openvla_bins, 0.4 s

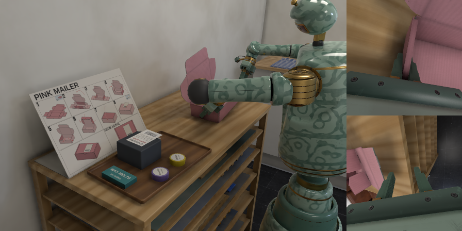R 389 -183 1784, -35 94 1, 45 16 88, 44. L 143 -7 1486, -41 51 75, 56 -51 65, 9. Base. Camera 606, 2 -92 -39

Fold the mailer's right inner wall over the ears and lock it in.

111 149 110 126 128 129 103 127 128 126 147 133 115 0 128 128 128
